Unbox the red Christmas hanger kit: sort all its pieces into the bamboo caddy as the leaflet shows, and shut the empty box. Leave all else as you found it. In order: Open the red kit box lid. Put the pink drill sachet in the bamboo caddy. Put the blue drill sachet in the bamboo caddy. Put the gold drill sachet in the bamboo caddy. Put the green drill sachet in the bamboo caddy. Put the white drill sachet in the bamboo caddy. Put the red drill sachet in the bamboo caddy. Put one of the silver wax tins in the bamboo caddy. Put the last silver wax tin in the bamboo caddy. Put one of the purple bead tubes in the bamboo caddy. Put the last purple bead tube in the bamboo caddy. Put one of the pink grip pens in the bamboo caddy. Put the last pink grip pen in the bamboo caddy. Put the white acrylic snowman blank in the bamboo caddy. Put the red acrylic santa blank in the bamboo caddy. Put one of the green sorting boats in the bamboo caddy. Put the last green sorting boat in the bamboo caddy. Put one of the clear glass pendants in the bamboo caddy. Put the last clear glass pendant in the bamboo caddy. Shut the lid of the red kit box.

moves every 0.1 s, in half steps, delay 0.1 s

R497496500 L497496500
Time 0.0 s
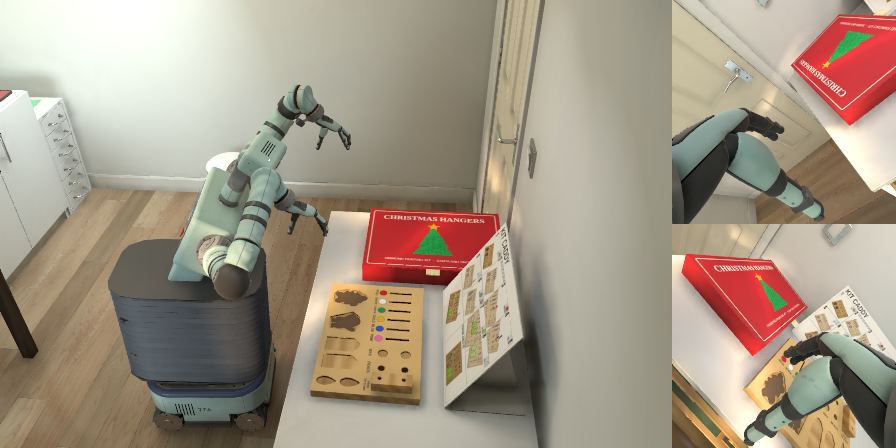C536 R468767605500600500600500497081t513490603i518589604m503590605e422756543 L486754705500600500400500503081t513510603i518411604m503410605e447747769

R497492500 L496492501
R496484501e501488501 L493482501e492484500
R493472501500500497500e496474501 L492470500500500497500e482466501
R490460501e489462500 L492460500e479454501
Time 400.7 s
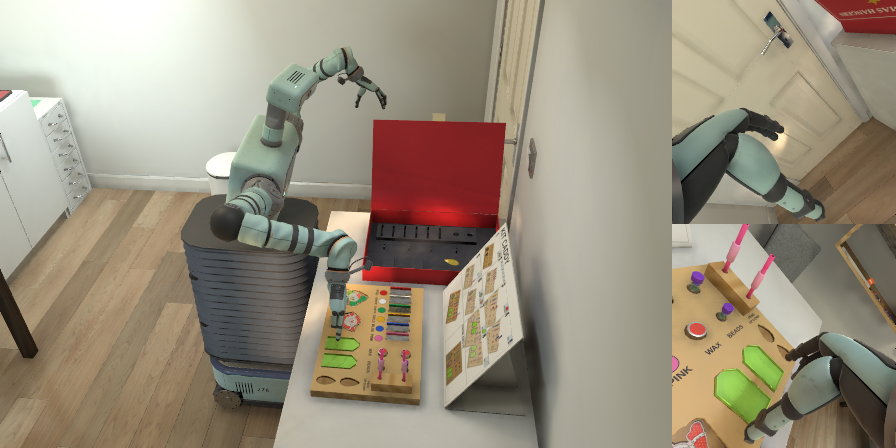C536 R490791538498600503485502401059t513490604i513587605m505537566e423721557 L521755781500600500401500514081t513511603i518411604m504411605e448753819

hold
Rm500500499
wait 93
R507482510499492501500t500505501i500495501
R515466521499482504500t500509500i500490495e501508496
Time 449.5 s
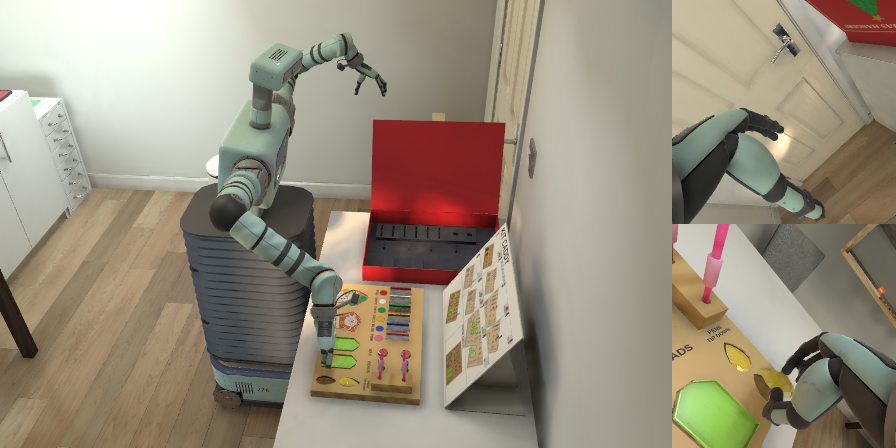C536 R481800511500600500489500401011t514522591i515554592m505538554e425714554 L521743782500600500401500514081t513511603i518411604m504411605e443733820

R490544490
R496522499
hold
hold
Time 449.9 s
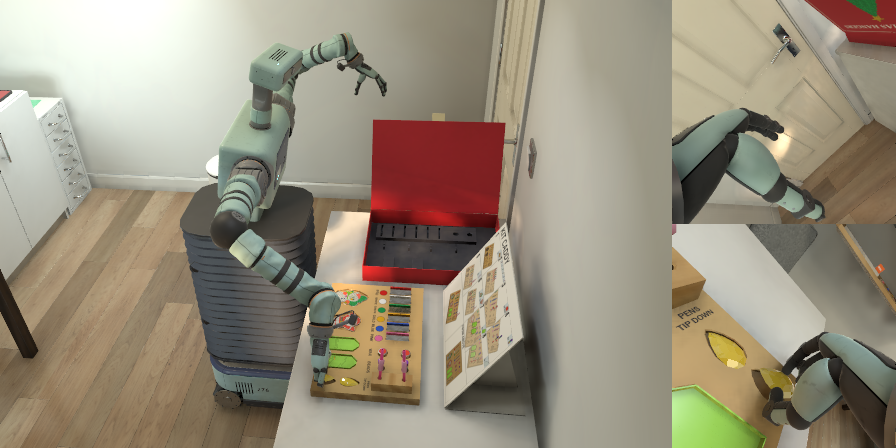C536 R478809507500600500481500402011t514522591i515554592m505538554e424723552 L521742781500600500401500514081t513511603i518411604m504411605e443733820

R499496501
hold
hold
hold
R500498503
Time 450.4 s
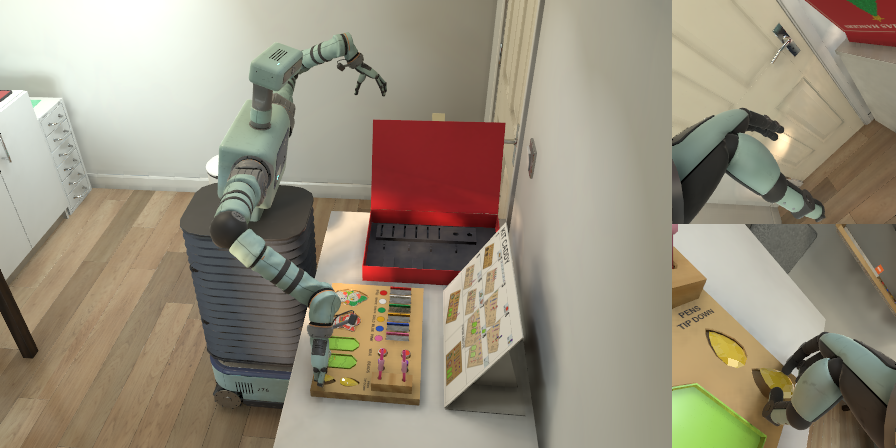C536 R478809507500600500481500402011t514522591i515554592m505538554e424723552 L521742781500600500401500514081t513511603i518411604m504411605e443733820

hold
R499496501
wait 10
R499498501500502500500
R499500501501508496500
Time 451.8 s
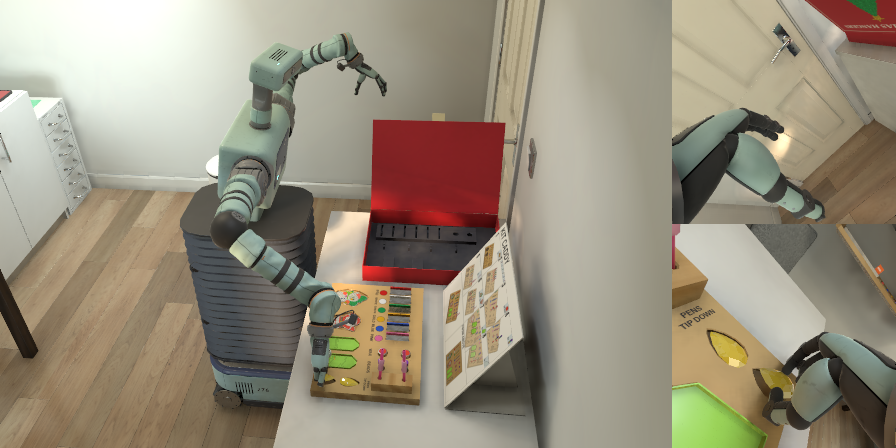C536 R478809507500600500481500402011t514522591i515554592m505538554e424723552 L521742781500600500401500514081t513511603i518411604m504411605e443733820

R499502501500514492500
R499502501500514492500
R500502503501510496500
hold
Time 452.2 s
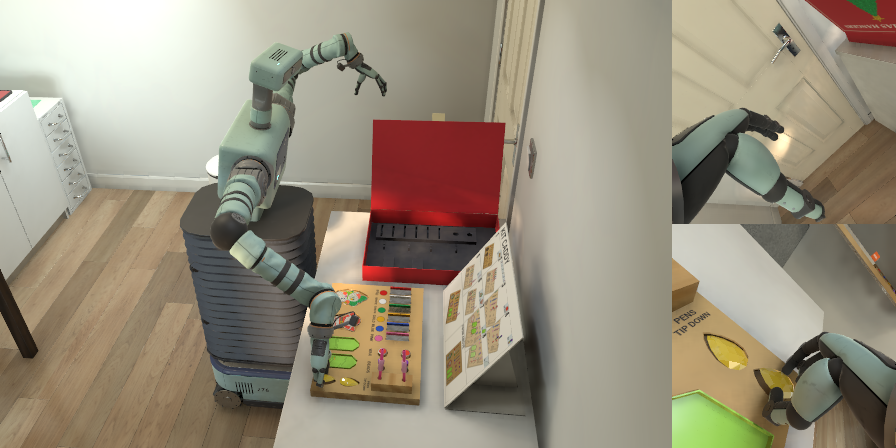C536 R478810507504600500473501404011t514522591i515554592m505538554e424724551 L521742781500600500401500514081t513511603i518411604m504411605e443733820

hold
hold
R497496500
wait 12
R497498500500498497500
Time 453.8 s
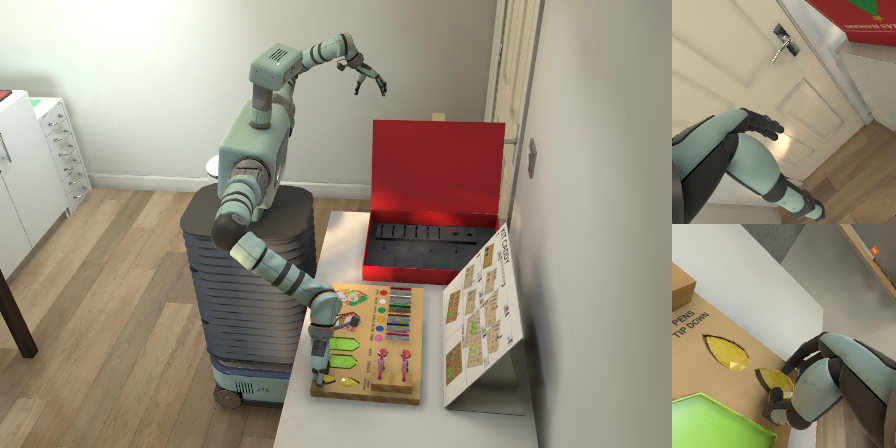C536 R478810508504600501471502404011t514522591i515554592m505538554e424725551 L521742781500600500401500514081t513511603i518411604m504411605e443733820

R497500500
R499504501i500497499
Rt500501500i500499500
Rt500499500i500501500
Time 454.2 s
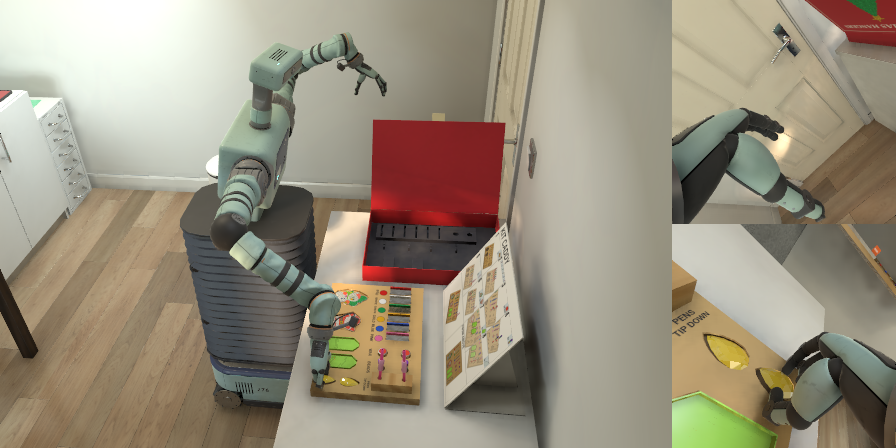C536 R478811508506600501472502404011t514522591i515554592m505538554e424725551 L521742781500600500401500514081t513511603i518411604m504411605e443733820

Rt500498500
Rt500497500i500502500
Rt500497500i500503500
Ri500505500m500499504
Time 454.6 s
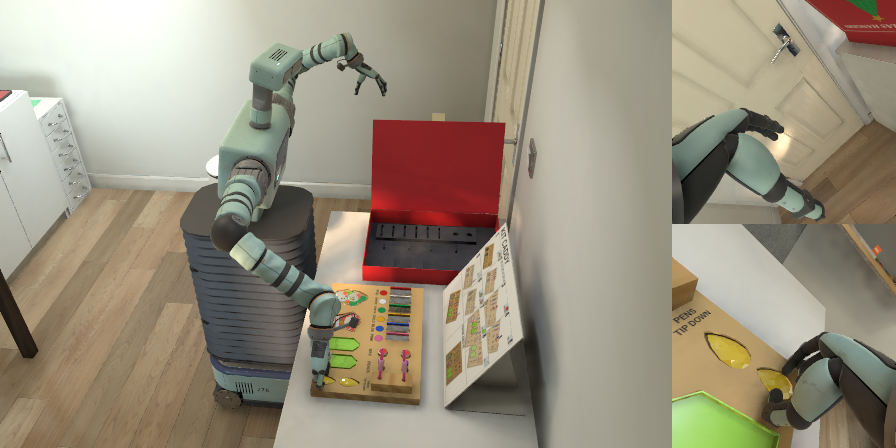C536 R478811508506600501472502404013t514521591i515555592m505538554e424725551 L521742781500600500401500514081t513511603i518411604m504411605e443733820

Ri499504500m500500505
Rm500500505
Rm500500504
hold
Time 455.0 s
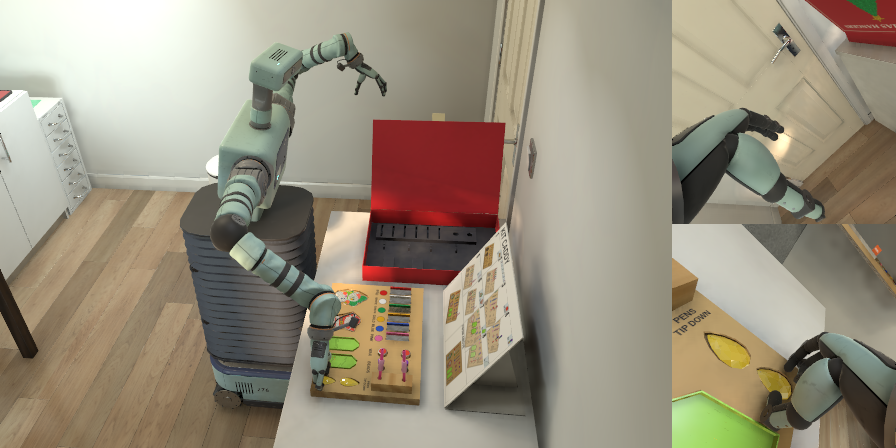C536 R478811508506600501472502404017t514519591i514560592m505537559e424725551 L521742781500600500401500514081t513511603i518411604m504411605e443733820

hold
R497496500m500500501
R497490500
R499482501
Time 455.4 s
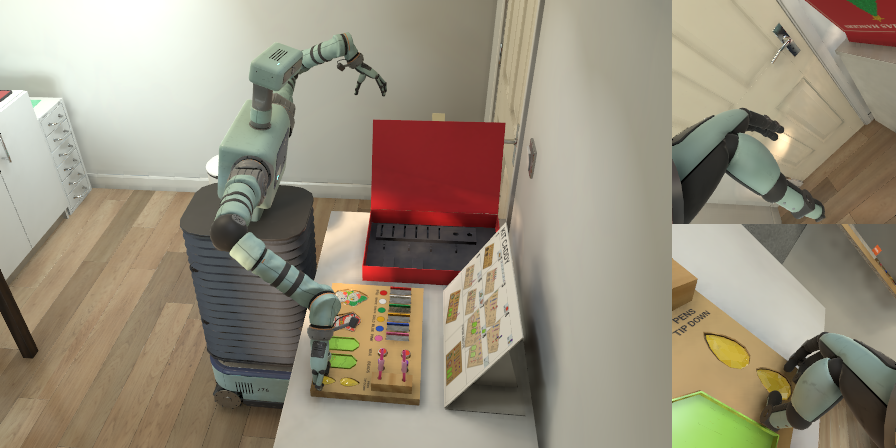C536 R478811507506600501472502404017t514518591i514560592m505537561e424725551 L521742781500600500401500514081t513511603i518411604m504411605e443733820

R499466501
R497448506m500500501
R498432524t500500499
R499424548
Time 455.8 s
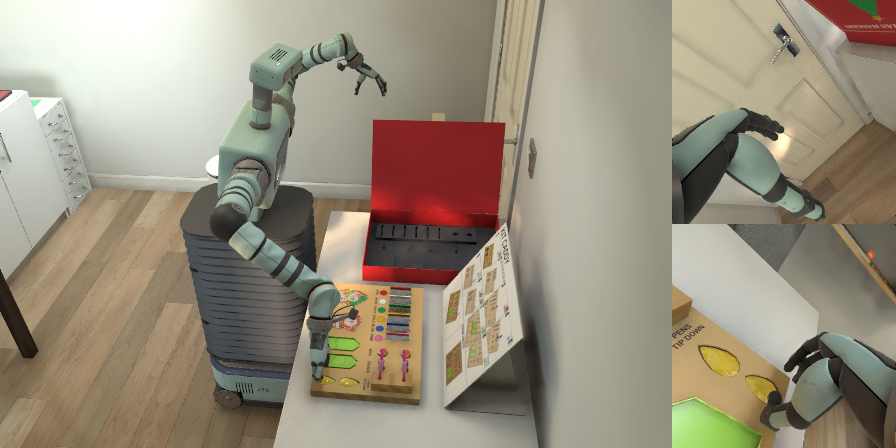C536 R478802508506600501472502404017t514518591i514560592m505537562e424718553 L521742781500600500401500514081t513511603i518411604m504411605e443733820

R502442574
R501466588
R500480578
R499488557e497488508
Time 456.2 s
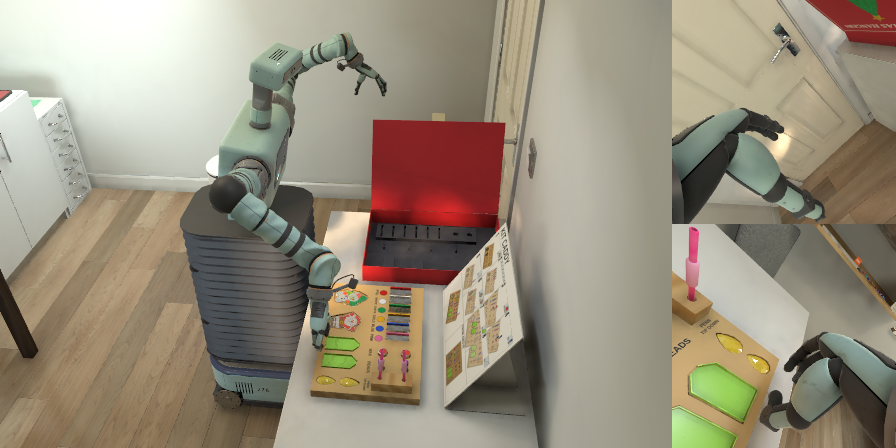C536 R479792524506600500472502404017t514518590i514560592m505537562e426703560 L521743782500600500401500514081t513511603i518411604m504411605e443733820

R498494530
hold
hold
hold
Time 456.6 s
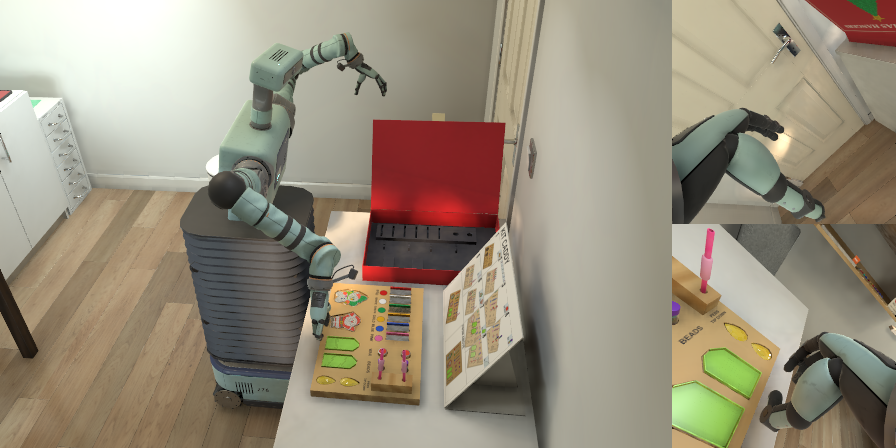C536 R479791530506600501472502404017t514518590i514560592m505537562e425700561 L521742781500600500401500514081t513511603i518411604m504411605e443733820

R499498501
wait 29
Rt500499503i500502503m500500502
Rt500493509i500510510m499502515
Rt501482514i501521513m498516533
Rt499475510i503523508m498543538
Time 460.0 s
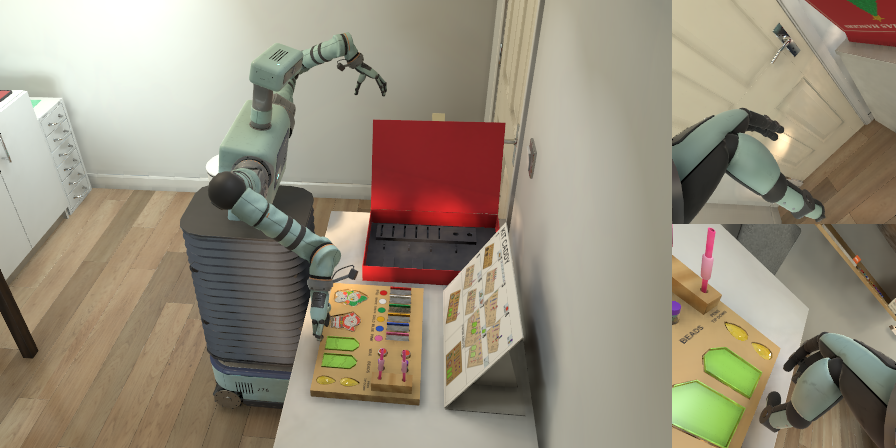C536 R479791530506600501472502404021t514516594i513564597m505536567e425701561 L521742781500600500401500514081t513511603i518411604m504411605e443733820

Rt499480504i504517502m499546527
hold
Rt499495498m500518500
Rt499497499
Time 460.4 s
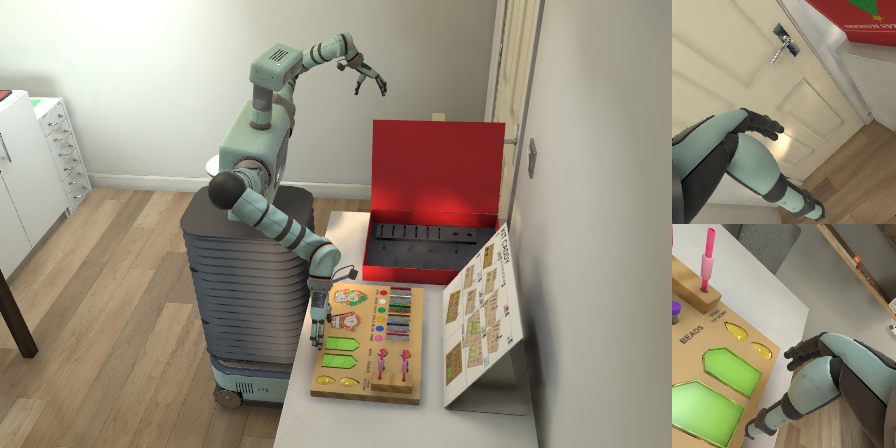C536 R479791530506600501472502404080t513492604i517588604m503581607e425701561 L521742781500600500401500514081t513511603i518411604m504411605e443733820

Rm500505499
Rt500499500
hold
hold
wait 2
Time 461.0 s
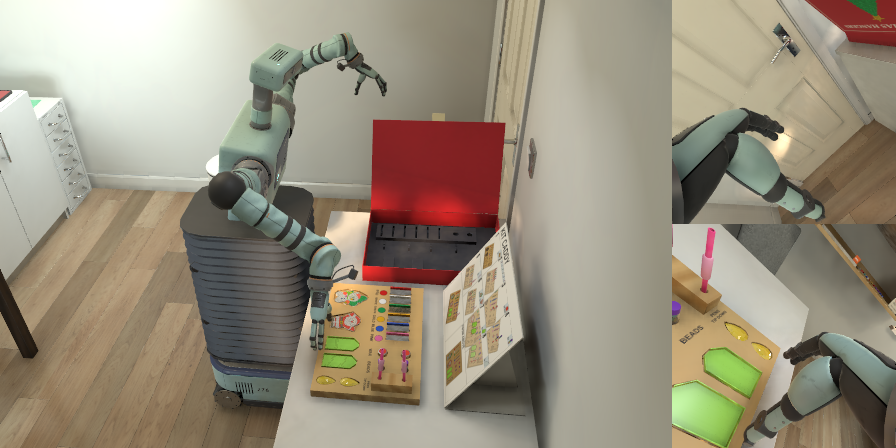C536 R479791530506600501472502404081t513489603i517587605m503590605e425701561 L521742781500600500401500514081t513511603i518411604m504411605e443733820

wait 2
R503498500501500499500
R518504505506498492500
R538510511512494480500
R563514517517488469500e492536480
R592514526523484461500e493552473
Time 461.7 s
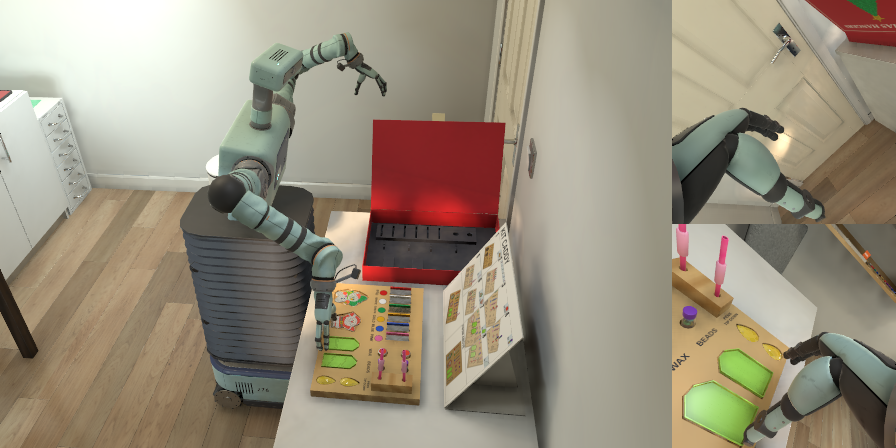C536 R484793531513599506474509404081t513489603i517587605m503590605e425703560 L521743782500600500401500514081t513511603i518411604m504411605e443733820

R620510540528478451500e503560472
R646498556529472441500e513574471
R668476576532464433500e530580474
R685450602531456426500e551578481
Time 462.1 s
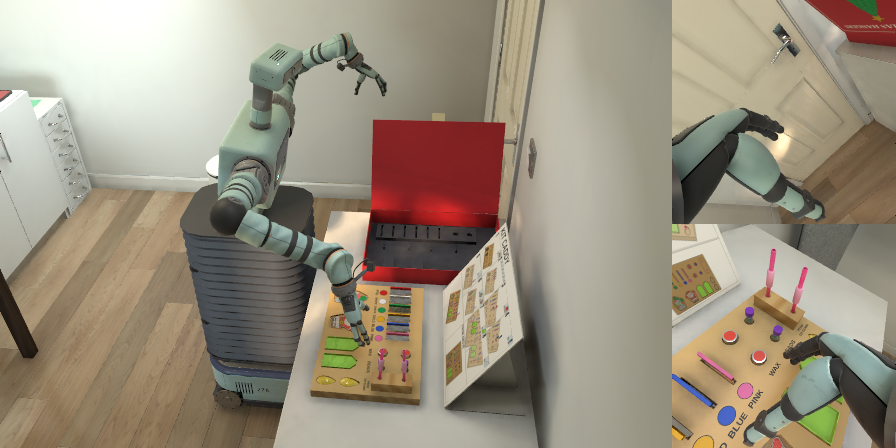C536 R511795541543585529498533406081t513489603i517587605m503590605e426717553 L521742781500600500401500514081t513511603i518411604m504411605e443733820

R694418629528450417500e577580490
R693384656526446411500e598574503
R677350683520444408500e623560520
R651334696507440407500
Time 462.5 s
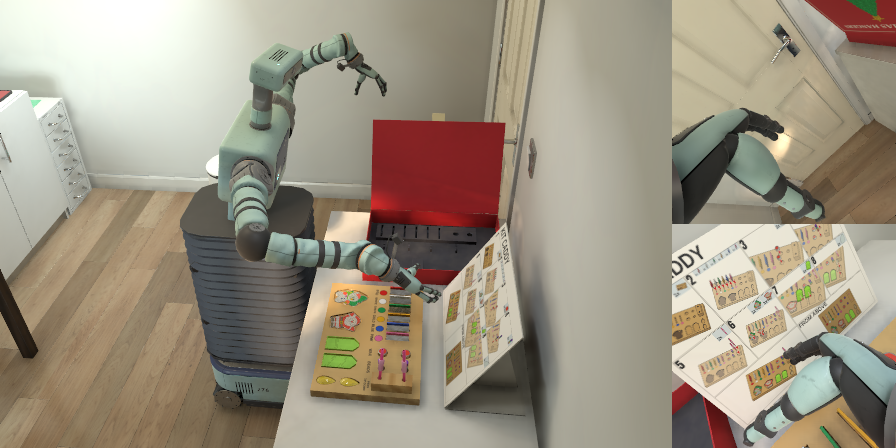C536 R549781564563548561546540421081t513489603i517587605m503590605e442734551 L521742781500600500401500514081t513511603i518411604m504411605e443733820

R621338697485440404500
R588346707468442400500
R551356720459444400500e638478600
R515366717454446403500e617448609
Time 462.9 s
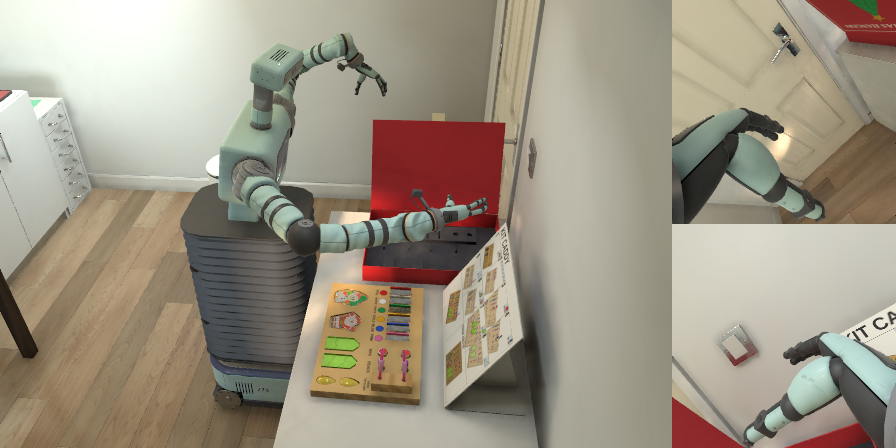C536 R582742614543510590589478460081t513489603i517587605m503590605e472737563 L521743781500600500401500514081t513511603i518411604m504411605e443733820

R486388686446450413500e592428609
R468412654442452425500e565418604
R458430624440456438500e545416598
R456446598443462447500e528424590
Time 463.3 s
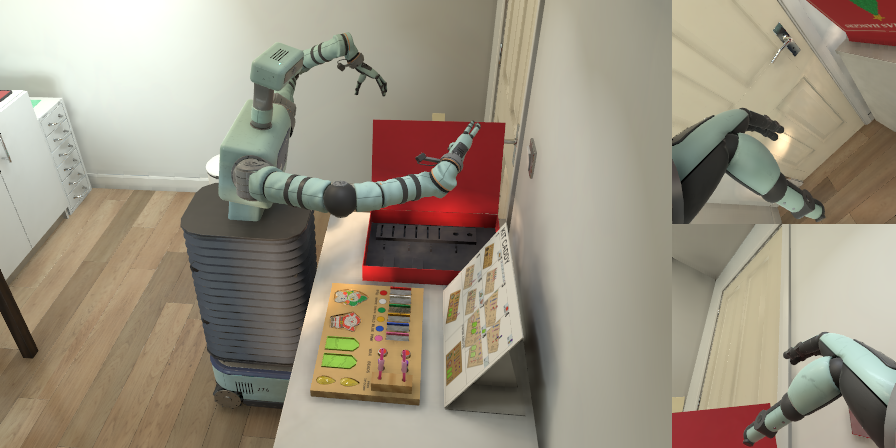C536 R581718656516529595560421514081t513489603i517587605m503590605e493723586 L521743782500600500401500514081t513511603i518411604m504411605e443733820

R458456574446468455500e516434579
R464466555452474465500e506442572
R470472538461480474500
R476478524471488481500
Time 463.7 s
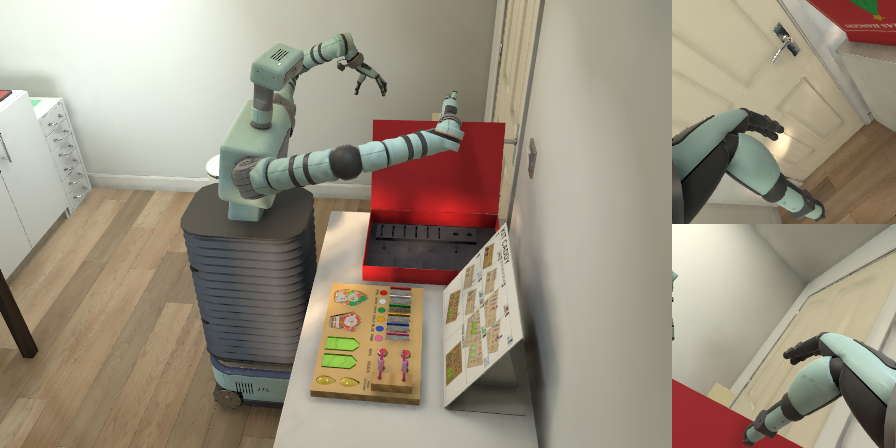C536 R572710674509561579522422558081t513489603i517587605m503590605e496707603 L521743782500600500401500514081t513511603i518411604m504411605e443733820

R484486510483494488500
hold
R496496499
hold
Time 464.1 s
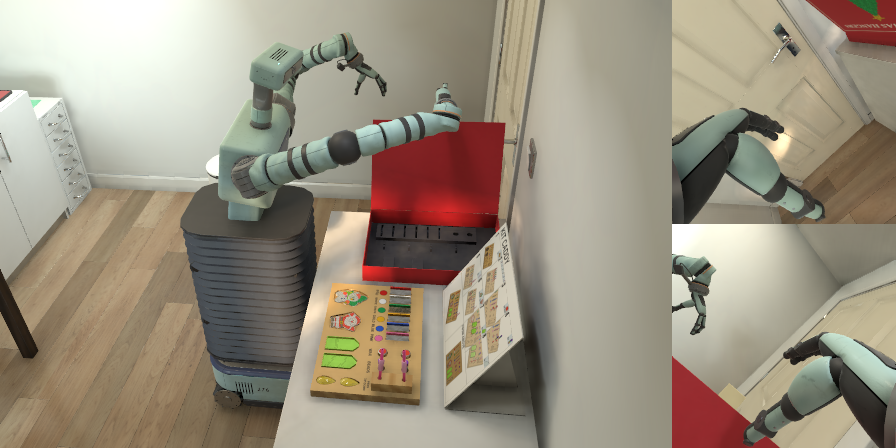C536 R569708677511571569510430571081t513489603i517587605m503590605e496702609 L521743782500600500401500514081t513511603i518411604m504411605e443733820

R496496499
hold
hold
R494498497
R493498496
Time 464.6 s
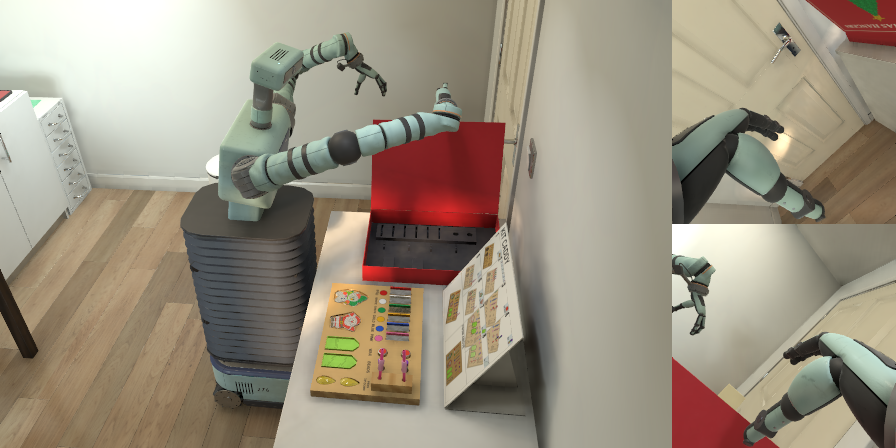C536 R569708677511571569511430570081t513489603i517587605m503590605e496702609 L521743782500600500401500514081t513511603i518411604m504411605e443733820

hold
hold
hold
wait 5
R496494499t500501500i501500500m500499500
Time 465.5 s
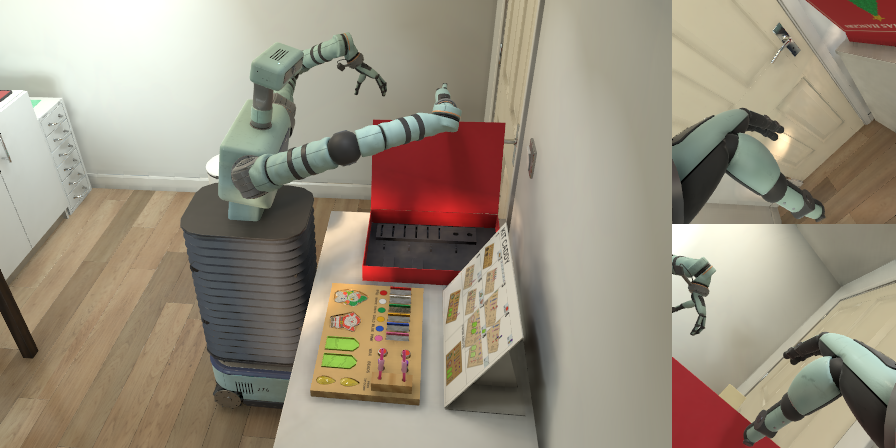C536 R569708677511571569511430570081t513489603i517587605m503590605e496701608 L521743782500600500401500514081t513511603i518411604m504411605e443733820

R496486499494510500500t500506502i500494501m500494500
R493482498489522503500t500511501i500489500m500488500
R492488500487530504500t500515501m500488500
R493500504487530504500i500495499m500489500
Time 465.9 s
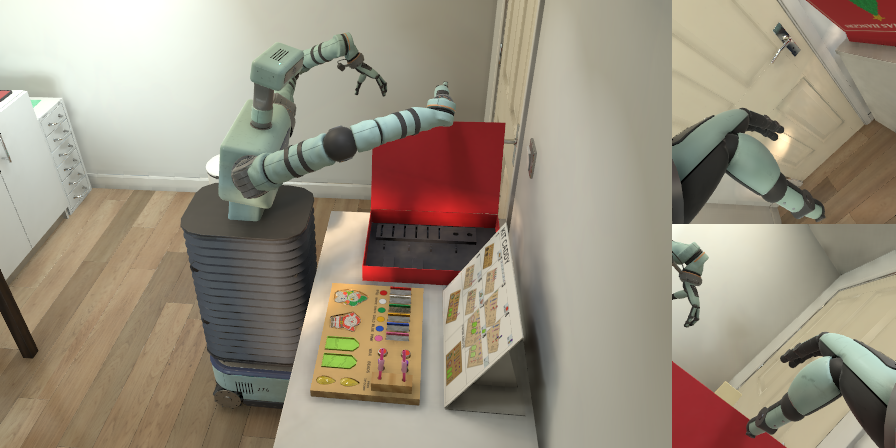C536 R569706677515574565517433572075t513495605i517580607m503584605e493697606 L521743782500600500401500514081t513511603i518411604m504411605e443733820

R498518527489522503500t500510500i500493500m500488500
R505530554491512503500t500511500i500489500m500488500
R509536572493504501500t500504500m500495500
R509536581t500503500i500497500m500495500
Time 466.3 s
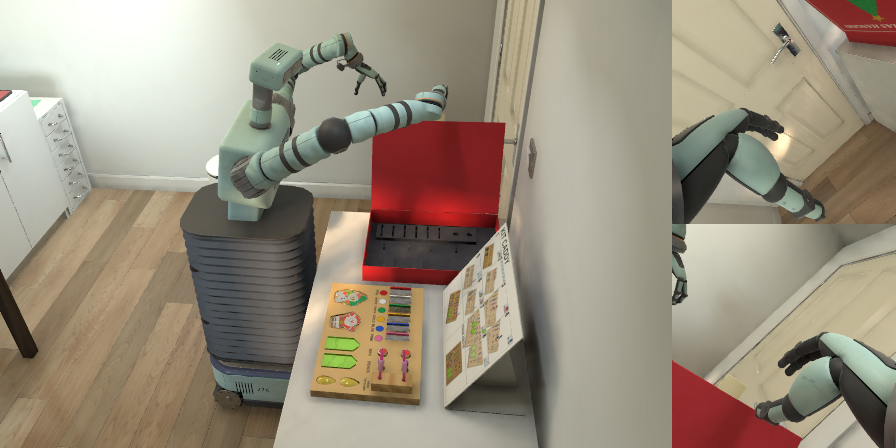C536 R570711685523580555532440574044t513511605i517567606m503567606e490692607 L521743782500600500401500514081t513511603i518411604m504411605e443733820

R505528568497500500500t500503500i500497500
R501518547
R498506521t500501499i500497499
R497500503t500501500i500499500
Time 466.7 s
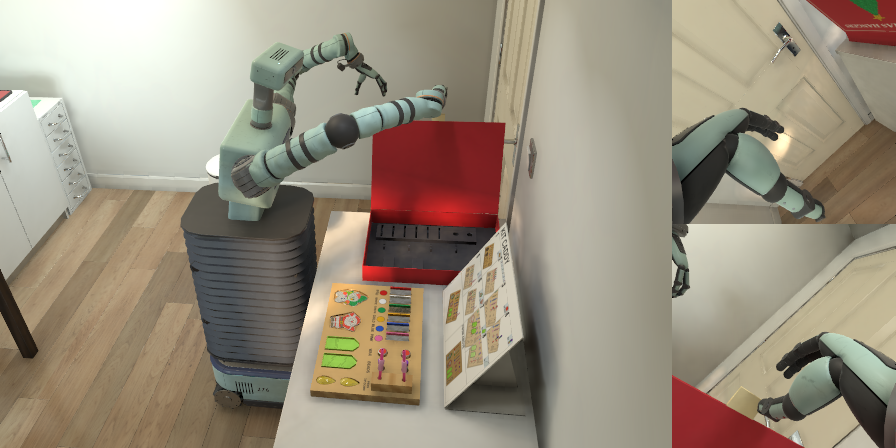C536 R572718699523582553532442575037t513514605i517564606m503564606e494694618 L521743782500600500401500514081t513511603i518411604m504411605e443733820

R497498497
hold
hold
hold
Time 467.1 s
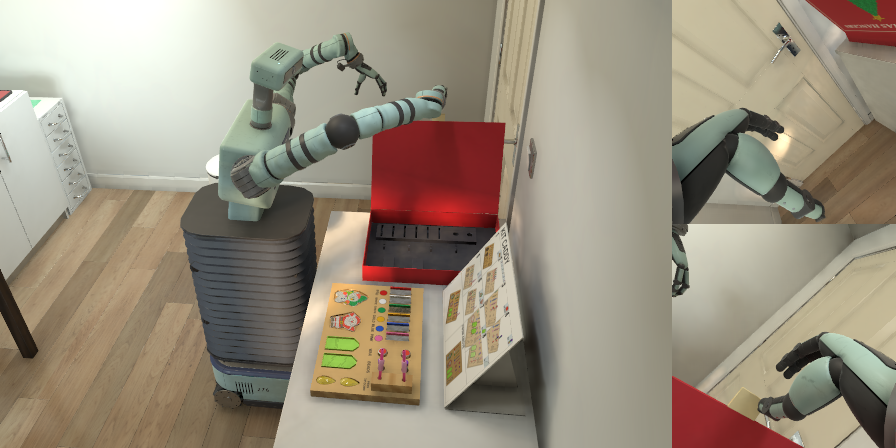C536 R572718699523581553532442575036t513514605i517563606m503564605e494695619 L521743782500600500401500514081t513511603i518411604m504411605e443733820

hold
hold
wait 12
R498516507499500501500
R500536514
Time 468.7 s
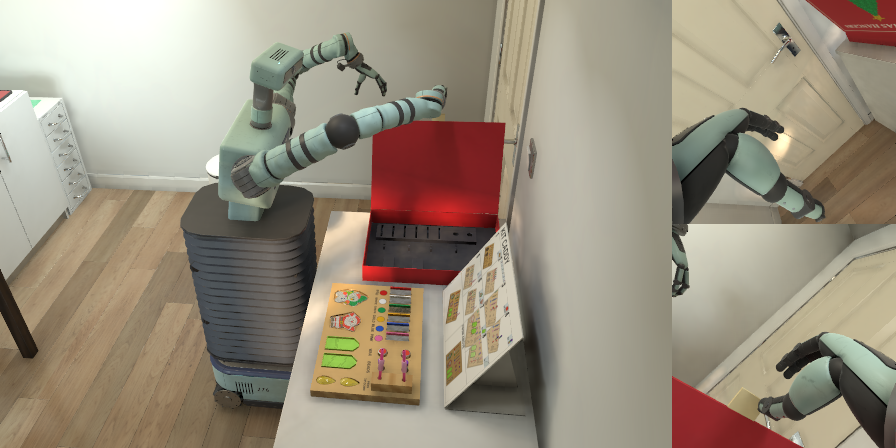C536 R572718699523581553532442575036t513514605i517563606m503564605e494695619 L521743782500600500401500514081t513511603i518411604m504411605e443733820

R498542507
R496542493
R495534477
R491522464
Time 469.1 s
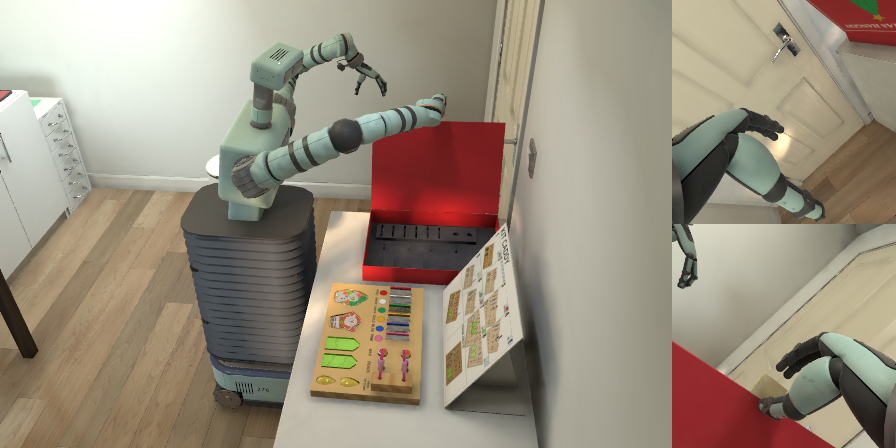C536 R572727701523582553532443575036t513514605i517563606m503564605e496699618 L521743782500600500401500514081t513511603i518411604m504411605e443733820

R488502453503502500500
R490490446503504500500
R490486440501504499500
R488486436503502497500
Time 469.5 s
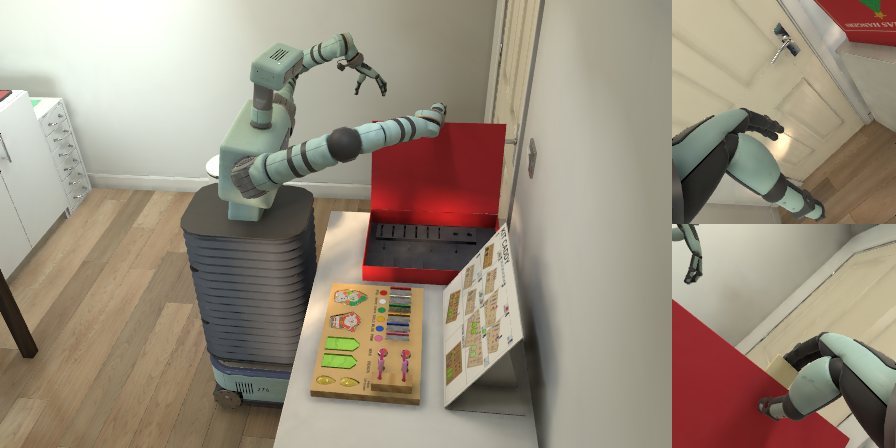C536 R571730693523581553533442574036t513514605i517563606m503564606e495700608 L521743782500600500401500514081t513511603i518411604m504411605e443733820

R488488431504502499500
R487490423504504499500
R484496415504504499500
R485502406504504499500e468506441
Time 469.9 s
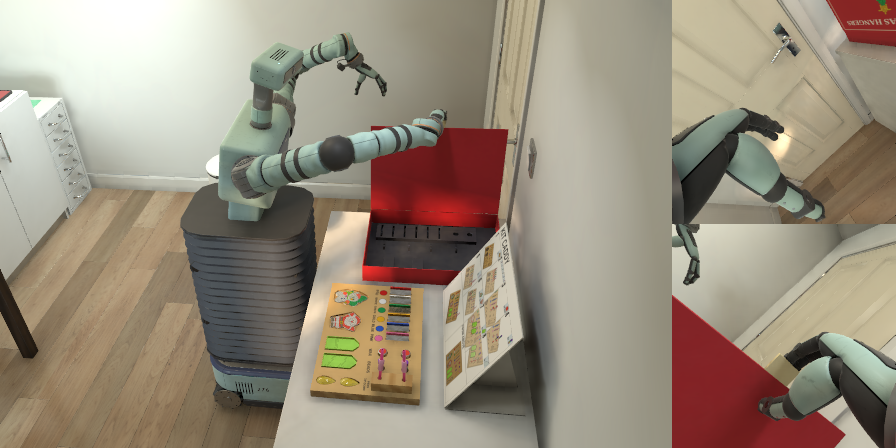C536 R569727676527579555534439571036t513514605i517563606m503564606e490699596 L521743782500600500401500514081t513511603i518411604m504411605e443733820

R485510401504504499500
R482516398504504499500
R485526398504506499500
R485534401503506500500
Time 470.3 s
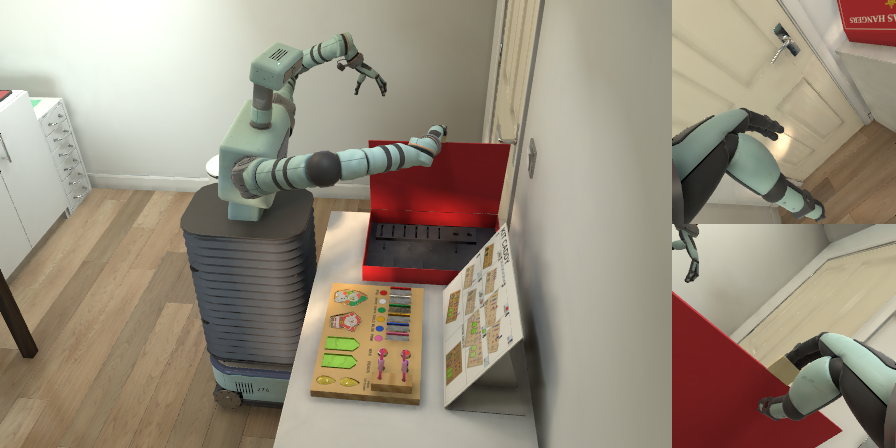C536 R565730655530577557536436568036t513514605i517563606m503564606e481702581 L521743782500600500401500514081t513511603i518411604m504411605e443733820

R483542405501504499500
R485548409501504499500
R486556413501506499500
R487562418501506499500
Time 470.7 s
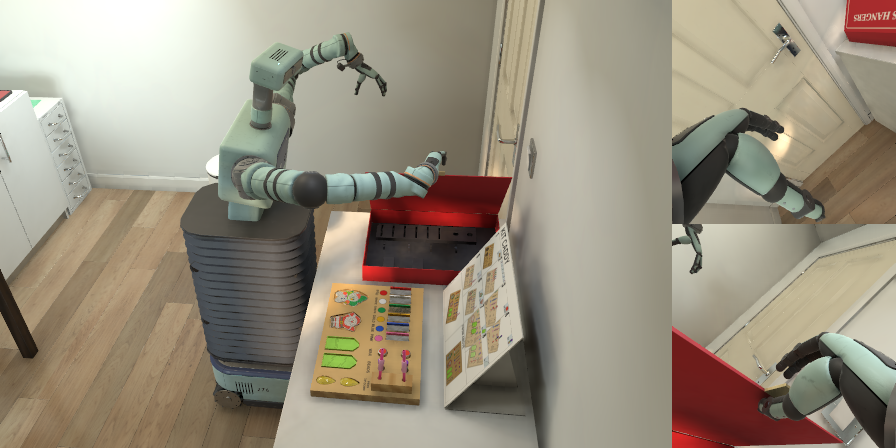C536 R563738636533575557538434565036t513514605i517563606m503564606e473710570 L521743782500600500401500514081t513511603i518411604m504411605e443733820

R487570423500504500500
R487576429499504501500
R488580436499506501500
R491584445500506500500
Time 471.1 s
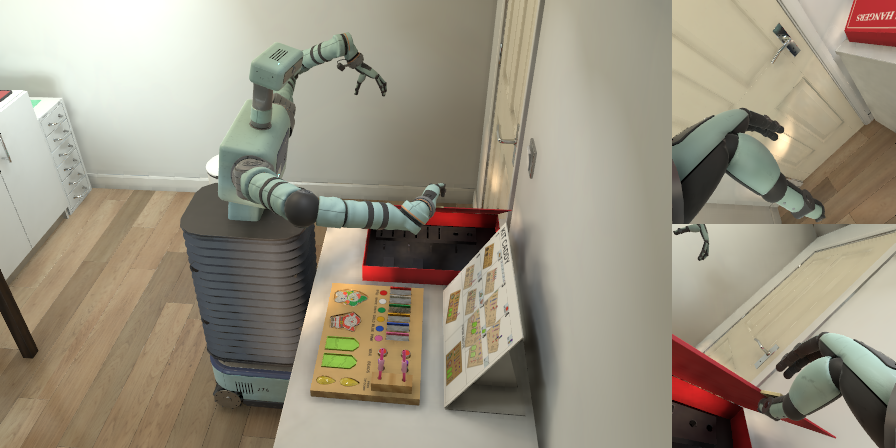C536 R560755616536575556540434563036t513514605i517563606m503564606e468719563 L521743782500600500401500514081t513511603i518411604m504411605e443733820

R492586452500506500500e503540494
R492586460499506501500
R493582470497504503500
R493576476497504500500
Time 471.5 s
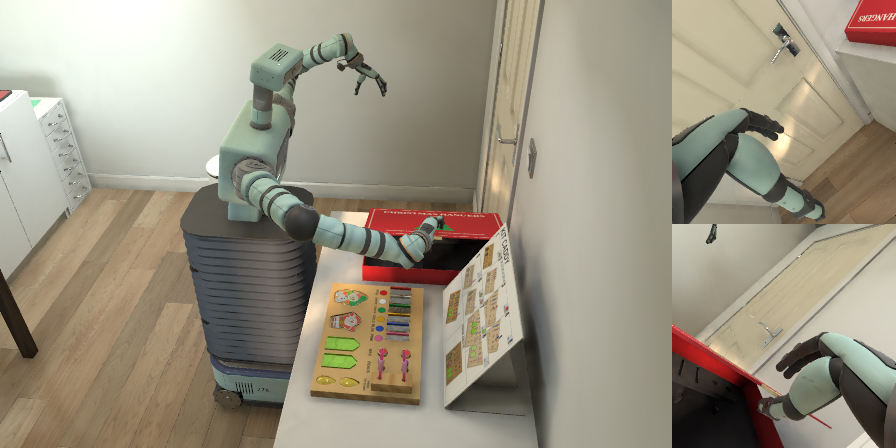C536 R559775605538575554544434561036t513514605i517563606m503564606e468728561 L521743782500600500401500514081t513511603i518411604m504411605e443733820

R495564483497504500500
R497552489499504501500
R497546494499504501500
R496540496499504501500
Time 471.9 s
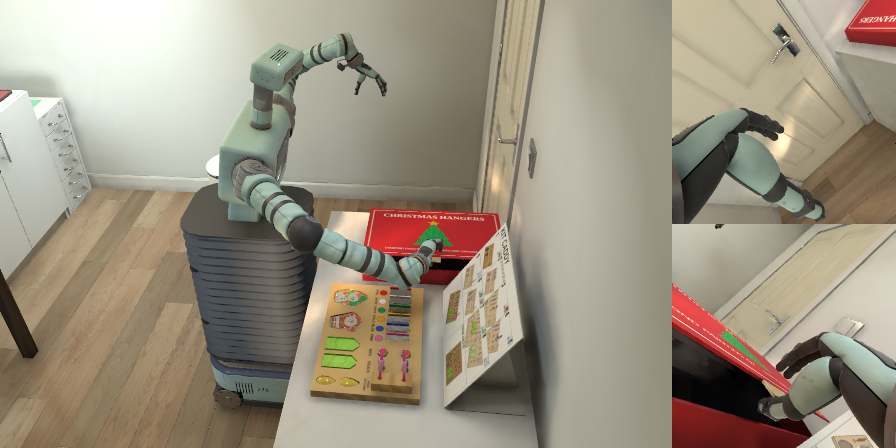C536 R558789601539576552545435561036t513514605i517563606m503564606e470737561 L521742781500600500401500514081t513511603i518411604m504411605e443733820

R497530497
R499520499
R499508499t500501500
R497504500t500501500
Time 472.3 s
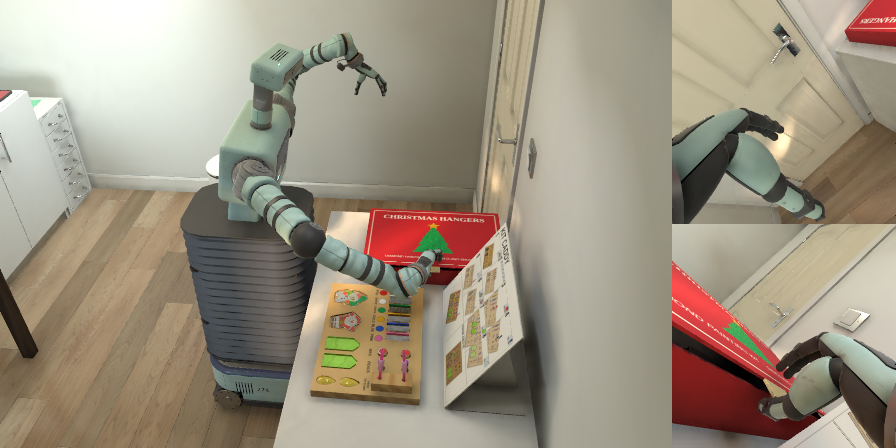C536 R558798600539577551547436560036t513514605i517563606m503564606e471741562 L521743782500600500401500514081t513511603i518411604m504411605e443733820

R497504500t500501499
R497502500
R497502497
R497500491
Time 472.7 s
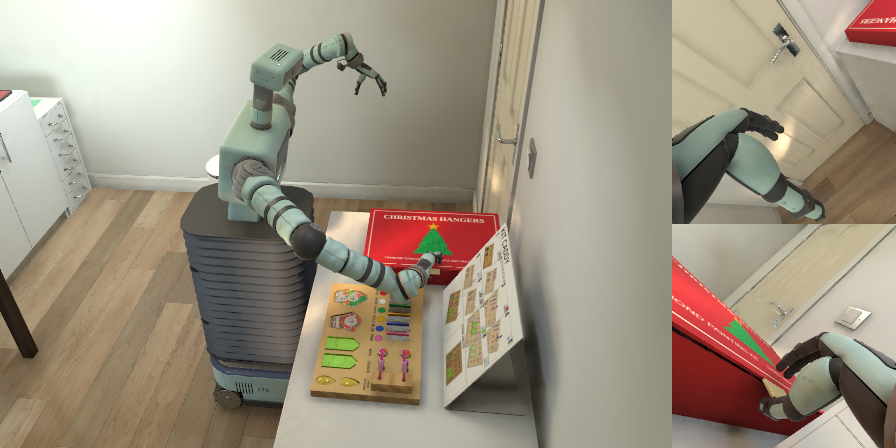C536 R558800600539577551547436560036t513515604i517563606m503564606e471742562 L521743782500600500401500514081t513511603i518411604m504411605e443733820

R495496477
R492488460t500497501i500503500m500503500
R492464457t500492501i500508500m500508500
R492436460497502500500t500487501i500514500m500513500
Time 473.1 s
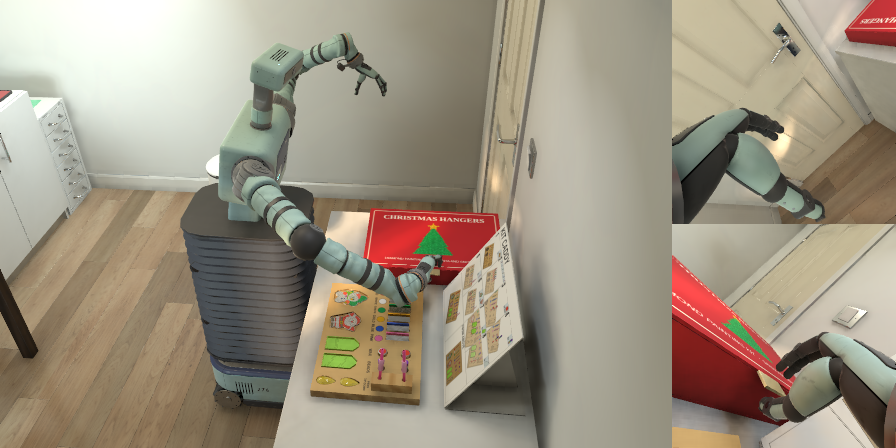C536 R557800596539577551547436560036t513515604i517563606m503564606e470742562 L521743782500600500401500514081t513511603i518411604m504411605e443733820

R492416460491500506500t500484500i500517500m500516500
R494404456486500511500t500482499i500516499m500517500e486428497
R492402455481500515500t500486498i500512498m500513499e493422504
R494406456477498517500e496430510
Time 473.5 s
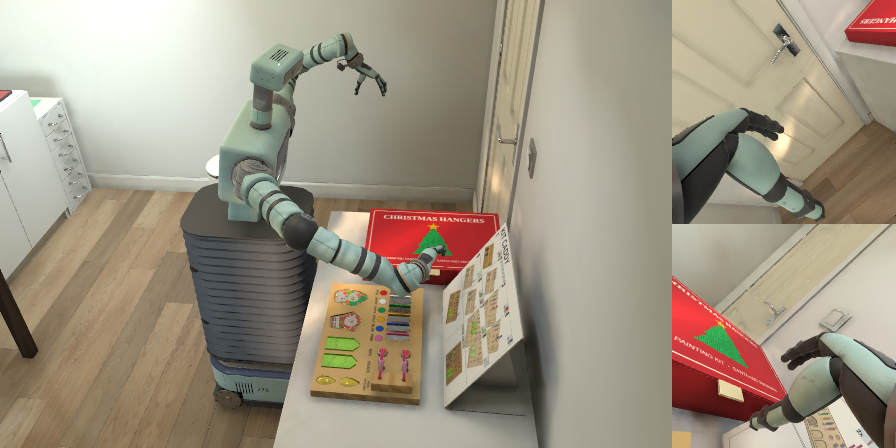C536 R556786586537580547549440563067t513500605i517580606m503579606e466730560 L521742781500600500401500514081t513511603i518411604m504411605e443733820

R495424463480500514500
R495446474487500510500
R497470486494500506500
R499488496
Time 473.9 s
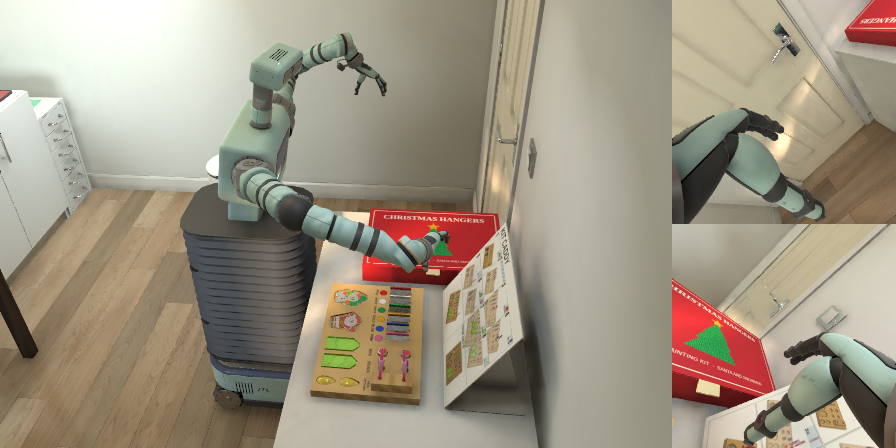C536 R555768577528590535555456571081t513489603i517589604m503589605e465718561 L521743782500600500401500514081t513511603i518411604m504411605e443733820

hold
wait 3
R499498501
R500498503
hold
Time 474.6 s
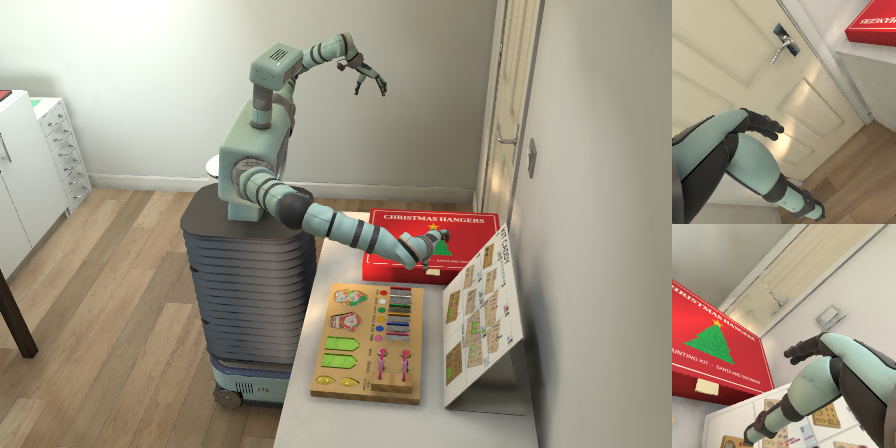C536 R555766576526591533556458571081t513489603i517589604m503589605e465718561 L521743782500600500401500514081t513511603i518411604m504411605e443733820

hold
hold
hold
hold
